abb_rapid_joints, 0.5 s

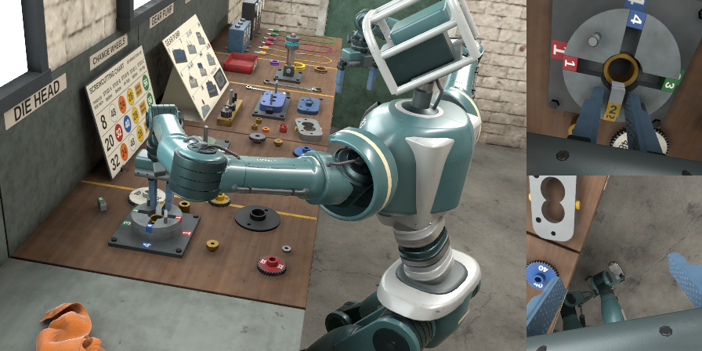R joints 139 67 -127 93 -72 98 -137, 430 -417 180, 0 0 -100, -36 -93 0, 110. L joints 120 68 -122 105 -81 84 -24, 431 361 61, 1 1 -100, 85 53 1, 24. Torso joints 327. Base. Camera -447 1123 760, 54 -70 -47, -75 -65 9
T_ROB_R: MoveAbsJ [139.4,66.8,-127.3,92.9,-71.7,98.4,-137.2], vmax, fine, tool0;
T_ROB_R: g_MoveTo 110.0;
T_ROB_L: MoveAbsJ [119.9,67.8,-121.8,105.1,-81.0,83.5,-24.3], vmax, fine, tool0;
T_ROB_L: g_MoveTo 24.3;
Set_torso [327.1];
Set_base [0.0,0.0,0.0];

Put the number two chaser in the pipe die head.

T_ROB_L: MoveAbsJ [122.5,67.6,-119.6,104.4,-79.0,87.8,-24.6], vmax, fine, tool0;
T_ROB_L: g_MoveTo 25.3;
Set_base [-0.1,-0.1,0.0];
